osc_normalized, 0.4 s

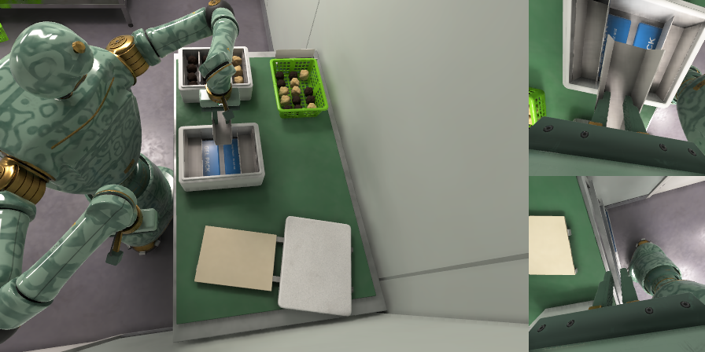R 427 -205 159, 1 0 -100, -87 -50 -1, 14. L 451 198 167, 0 0 -100, -87 -50 0, 23. Base. Camera 720 -266 921, -8 41 -91, 92 38 9

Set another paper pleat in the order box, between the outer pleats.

[0.000, 0.000, 0.000, 0.000, 0.000, 0.000, 0.75, 0.001, -0.445, -0.217, 0.000, 0.000, 0.000, 0.52, 0.000, 0.000, 0.000]
